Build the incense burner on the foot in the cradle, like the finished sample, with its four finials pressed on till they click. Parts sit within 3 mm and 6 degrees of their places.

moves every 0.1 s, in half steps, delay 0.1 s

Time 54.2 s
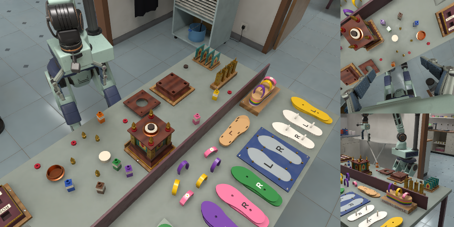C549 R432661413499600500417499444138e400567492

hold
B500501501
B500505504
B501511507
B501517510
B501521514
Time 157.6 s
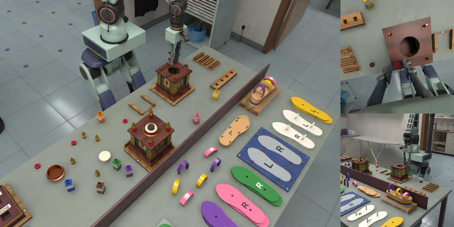C549 R516701521500600500436500423034e460567544

hold
R500482500
R498460496500500500503
R489448484
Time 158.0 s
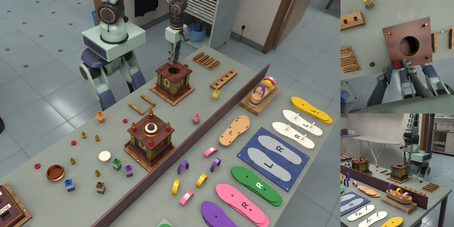C549 R516698521500600500436500423034e457566544

R476448467
R461464445
R447484430
R440500421
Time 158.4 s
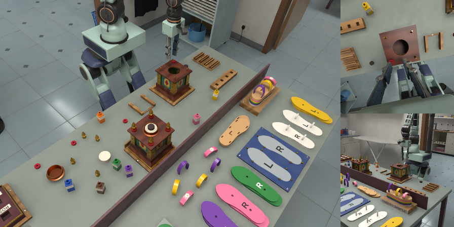C549 R509689512500600500436500423037e447564544

R439510420
R440520421
R442524422
R442526422
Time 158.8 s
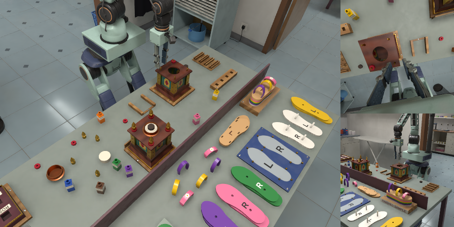C549 R496692495500600501436501423037e448565541

R442528422
R443530425
R443532425497500501500e533514462
R444534423
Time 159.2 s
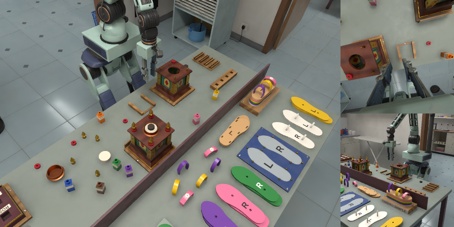C549 R483698478500600501436501423037e455567532

R444534423
R443536425
R444540426
R448544428
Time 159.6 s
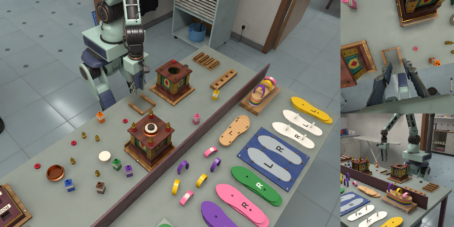C549 R470706462500600501436501423037e460573518

R450548432
R454556441
R463562454
R479554473
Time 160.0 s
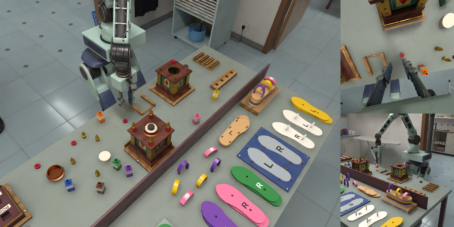C549 R460717448500600501436500423037e461581502

R493538489
R499518497
R500506500
hold
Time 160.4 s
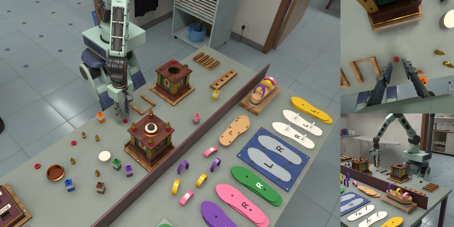C549 R458725445500600500436500423037e462584498

hold
hold
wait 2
R502502501500494500500
R502504501500488500500
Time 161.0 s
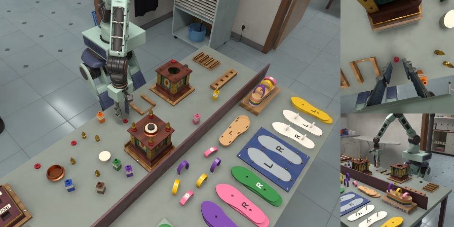C549 R458725445500600500437500423037e461584498

R502508501500484500500
R502510501500480500500
R502510501500478500500
R502514501500478500500
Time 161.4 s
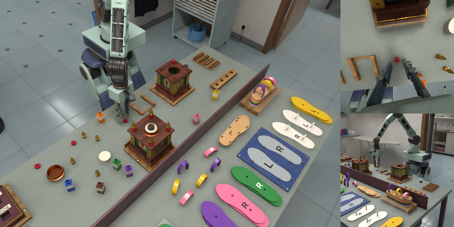C549 R458726446500600500448500415037e460585497

R502526501500482500500
R500536500500488500500
R502534501500494500500
R500528500
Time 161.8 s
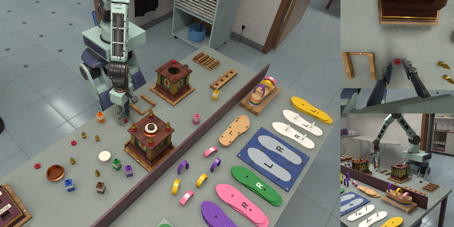C549 R459733446500600500458500409037e460589492

R500516500
hold
hold
R500498500500500500463
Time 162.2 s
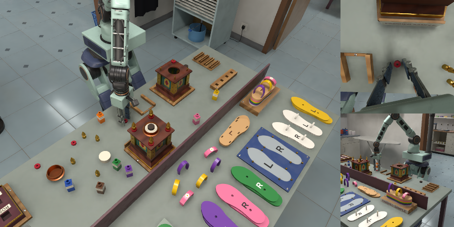C549 R459735446500600500458500409037e460590491

hold
hold
hold
hold
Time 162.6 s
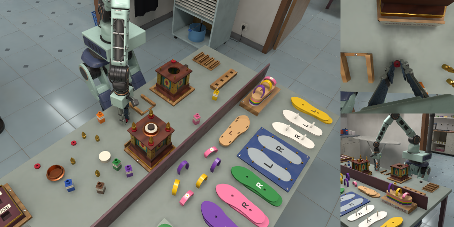C549 R459735446500600500458500409021e460590491

hold
hold
hold
R500482500
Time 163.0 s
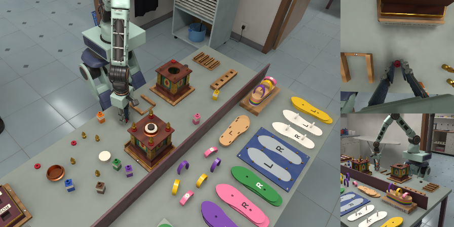C549 R459735446500600500458500409021e460590491

R502458501
R507434507
R514418511
R527414521
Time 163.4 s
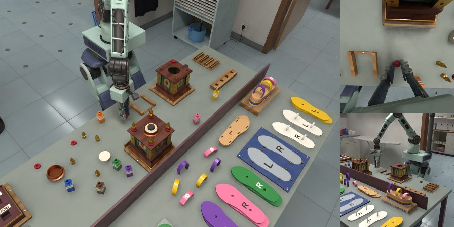C549 R460722447500600500458500409021e459582500

R540418531
R553430544e506462574
R561442549e507470570
R570452554
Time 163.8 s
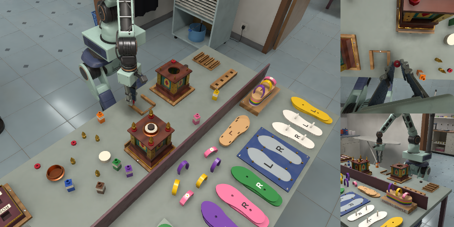C549 R471706456500600499458499409021e460573517

R571460557
R574466559
R576470560
R576476560
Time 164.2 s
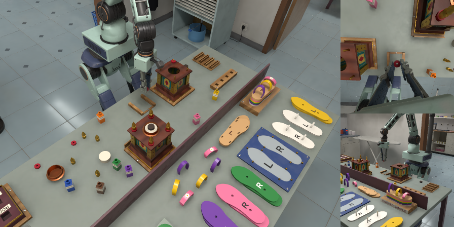C549 R487698468499600499458499409021e459569528

R577478561
R577480561
R577482561
R578484564
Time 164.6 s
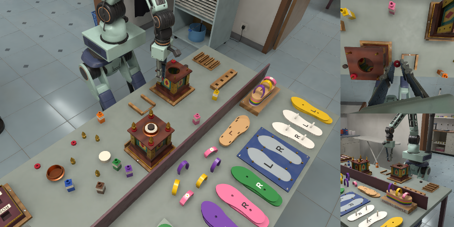C549 R504694482499600499458499409021e460568534

R576484563
R576486560501498498500
R576490560
R576494560
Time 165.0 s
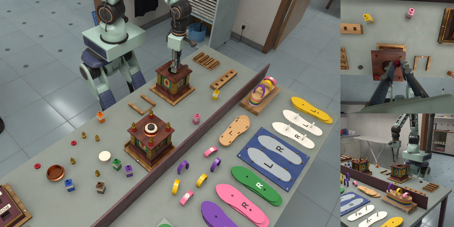C549 R521690496500600499459499409021e464569538

R569498556
R552502541
R533506527
R516506512
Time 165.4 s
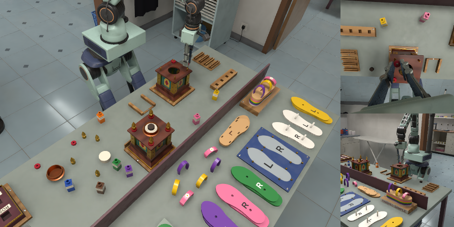C549 R533691505500600499459499409021e469571539

hold
hold
hold
hold
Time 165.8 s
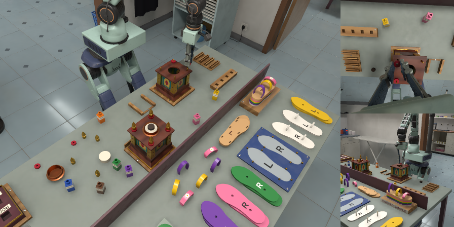C549 R534691505500600500459500409021e470571539

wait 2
R498514499
R497528501
R497532501
R499524502
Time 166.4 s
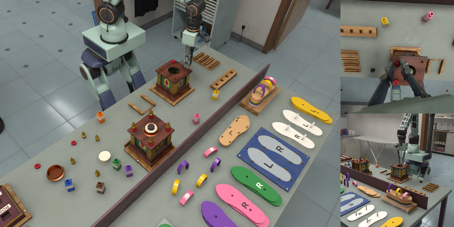C549 R533695505500600500459500409021e472572538

R500512500
hold
R500500500
hold
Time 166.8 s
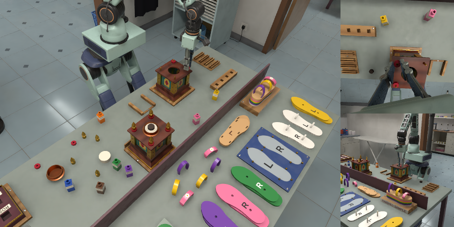C549 R533698505500600500459500409021e473572538

R500502500
R500512500
R500522500
R500518500
hold
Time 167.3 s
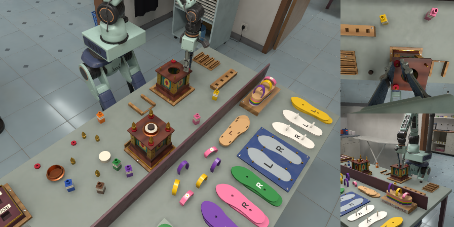C549 R533701505500600500459500409021e475573537

hold
R500500500500500500513
hold
hold
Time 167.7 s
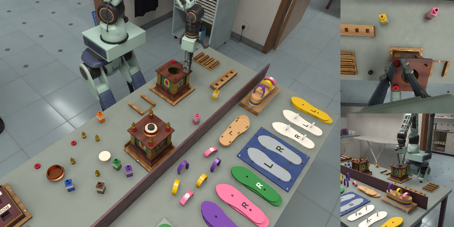C549 R533701505500600500459500409033e475573537

hold
hold
hold
R500478500
R497456498500500500497
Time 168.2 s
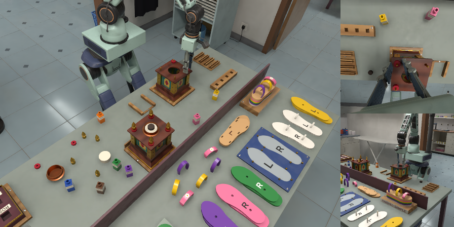C549 R533699505500600500459500409034e474573538

R479446485
R459448471500498500500
R439460454
R425474442500496500500
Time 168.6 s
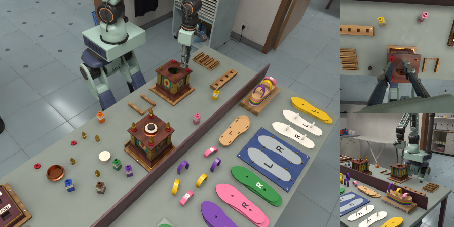C549 R525688499500600500460500408031e463569538

R418488438
R414496438499496502500
R416500437499496502500
R416504437499496502500
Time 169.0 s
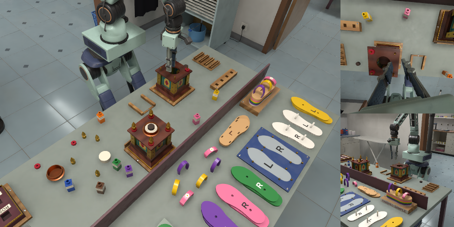C549 R507687486501600500463500407031e455567537

R415506436499496502500
R418508438499496502500
R418510438499496502500
R416512437499496502500
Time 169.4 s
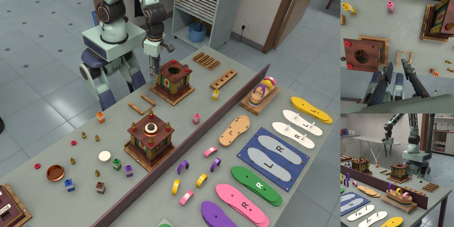C549 R488688472500600500466500406031e452567534

R416512437
R418514438499496502500e510508469
R418516438
R418516438499496502500
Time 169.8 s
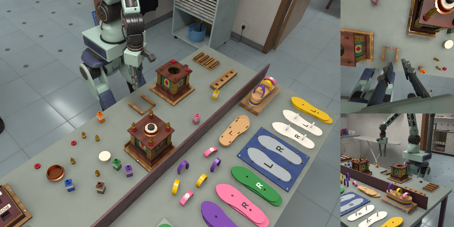C549 R470691459500600500468500405031e453568527

R415516436500496500500
R418516438498496499500
R418518438497496501500
R416520437499496502500
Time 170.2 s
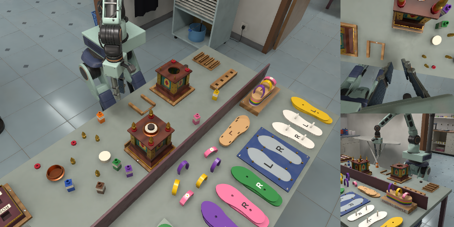C549 R451695445500600500471500404031e453572515

R418522438499496502500
R418522438
R420524439497496501500
R418528438
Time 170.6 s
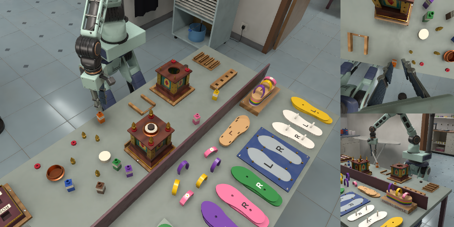C549 R433700431500600500474500403031e449579501

R419530441499496502500e476542439
R422532443e474546439
R425540442497498501500e467550440
R426550445497496501500e463554442
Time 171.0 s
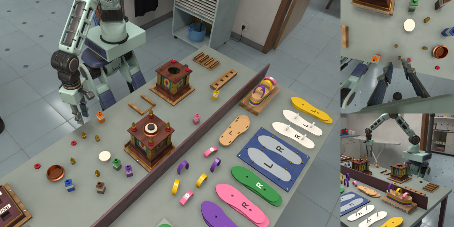C549 R415708418500600501476500403031e442590487

R438562455e465558446
R455568466e470556453
R475560480e480542467
R489544491e491526480
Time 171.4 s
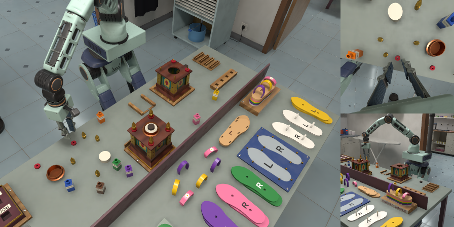C549 R405722411500600501478501403031e435602476

R499522497497498501500e498510492
R500506500
R500500500500500500500
hold
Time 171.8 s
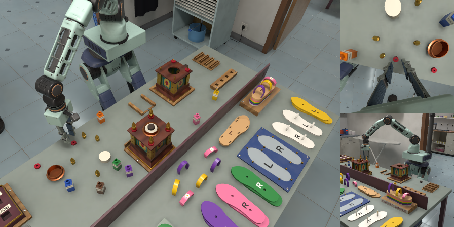C549 R404724410500600500479500402031e435603475

hold
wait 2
R501504503500506500500
R500508504500514500500
R501512505500518500500
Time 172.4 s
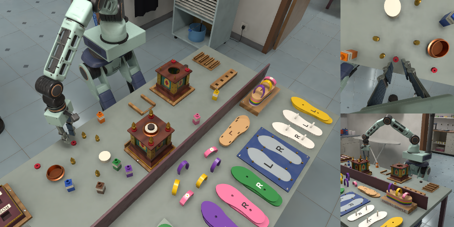C549 R404725411500600500475500403031e435603475

R501516505500520500500
R501528505500518500500
R500540504500512500500
R502538501500506500500
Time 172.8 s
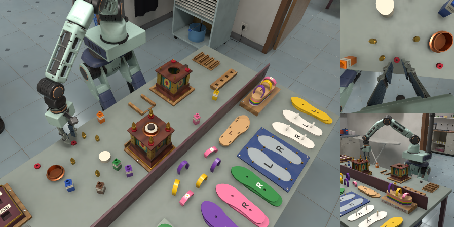C549 R404730412500600500462500407031e436606473

R502530501
R500514500
hold
R500500500
